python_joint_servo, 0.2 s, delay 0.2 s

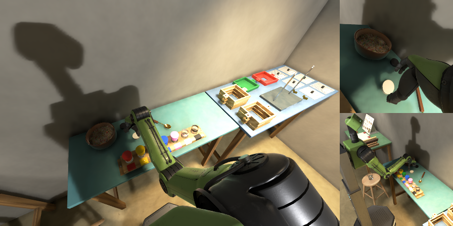R joints 22 -9 89 -79 -12, 584 -72 67, -6 1 -100, 97 24 -5, 72, tips 15 3 124, 24 90 125, 7 90 125, -10 40 66. Torso joints 749. Base. Head -30 49. Camera 117 -40 701, 57 -33 -75, -50 -87 0
arm.servo_j([0.383, -0.154, 1.558, -1.370, -0.217])
arm.gripper.move(0.072)
arm.move_thumb(0.015, 0.003, 0.124)
arm.move_index(0.024, 0.090, 0.125)
arm.move_middle(0.007, 0.090, 0.125)
arm.move_ring(-0.010, 0.040, 0.066)
torso.move(0.749)
base.move(0.000, 0.000, 0.000)
head.move(-0.525, 0.855)

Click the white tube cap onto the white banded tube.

arm.servo_j([0.377, -0.151, 1.545, -1.350, -0.214])
arm.move_middle(0.007, 0.091, 0.125)
head.move(-0.523, 0.855)
